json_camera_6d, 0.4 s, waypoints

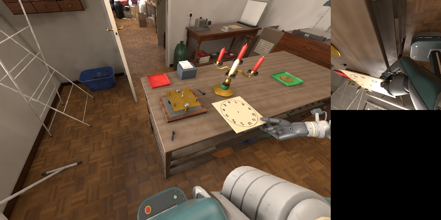R 456 49 521, -89 -41 19, -13 64 75, 0, tips 15 40 124, 24 51 126, 6 52 124, -10 44 56, -22 42 51. Base. Head -20 50. Camera 1354, 0 -64 -77
{"arm": {"position": [0.456, 0.049, 0.521], "rotation": [0.435, -0.646, 0.627, -0.132, 0.643, 0.755], "gripper": 0.000, "thumb": [0.015, 0.040, 0.124], "index": [0.024, 0.051, 0.126], "middle": [0.006, 0.052, 0.124], "ring": [-0.010, 0.044, 0.056], "little": [-0.022, 0.042, 0.051]}, "base": [0.000, 0.000, 0.000], "head": [-0.348, 0.874]}

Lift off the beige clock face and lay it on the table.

{"arm": {"position": [0.480, 0.075, 0.560], "rotation": [0.437, -0.646, 0.626, -0.131, 0.643, 0.754], "gripper": 0.000, "thumb": [0.025, 0.090, 0.087], "index": [0.015, 0.024, 0.110], "middle": [0.004, 0.031, 0.110], "ring": [-0.010, 0.043, 0.055], "little": [-0.021, 0.041, 0.051]}, "base": [0.000, 0.000, 0.000], "head": [-0.347, 0.873]}
